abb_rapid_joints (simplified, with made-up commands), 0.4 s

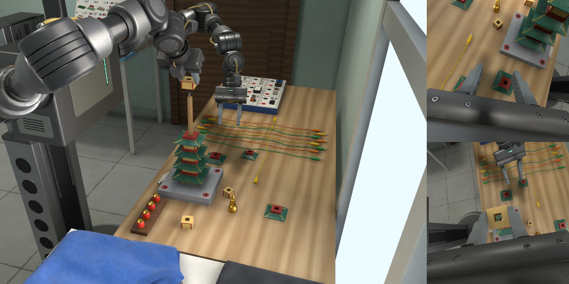R joints 121 27 -91 112 -47 28 -75, 447 6 377, -1 63 -77, 100 3 0, 35. L joints 103 52 -111 112 -40 16 -103, 520 198 157, 12 -62 -77, -98 -19 0, 52. Torso joints 653. Base. Camera 803 -933 762, -25 82 -51, 96 29 1
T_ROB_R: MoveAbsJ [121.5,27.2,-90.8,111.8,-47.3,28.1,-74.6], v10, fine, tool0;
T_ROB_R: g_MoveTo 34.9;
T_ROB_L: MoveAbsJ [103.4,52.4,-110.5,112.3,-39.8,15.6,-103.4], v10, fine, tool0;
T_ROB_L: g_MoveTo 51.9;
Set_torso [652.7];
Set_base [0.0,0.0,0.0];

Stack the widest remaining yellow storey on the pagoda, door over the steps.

T_ROB_R: MoveAbsJ [118.7,27.3,-91.6,114.3,-46.5,23.9,-74.7], v80, fine, tool0;
T_ROB_R: g_MoveTo 0.0;
T_ROB_L: MoveAbsJ [103.4,52.5,-110.5,112.4,-39.8,15.6,-103.4], v10, fine, tool0;
